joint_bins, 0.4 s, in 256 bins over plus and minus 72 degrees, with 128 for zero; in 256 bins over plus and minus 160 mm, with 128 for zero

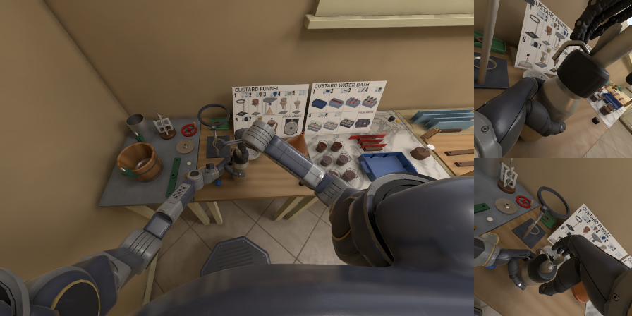R joints 42 39 -76 111 15 -89 44, 476 -118 236, 0 -1 -100, 100 2 0, 82, tips 14 -2 124, 21 94 125, 4 94 125, -13 94 122, -28 95 107. L joints 10 23 -52 49 116 -37 -32, 471 -130 93, -29 -89 -34, -95 30 0, 65, tips 15 -7 124, 22 -85 125, 5 -87 125, -12 -90 121, -27 -90 109. Torso joints 719. Base. Head -13 57. Camera 102 -16 767, 53 -12 -84, -22 -98 0

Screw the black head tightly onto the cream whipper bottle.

144 146 127 113 200 156 37 214 129 129 128 128 128 128 128 128 128 128 128 128 128 128 128 128 128 128 128 128 128 128 132 128 128 128 128 128 128 128 128 128 128 128 128 128 128 128 128 128 128 128 128 128
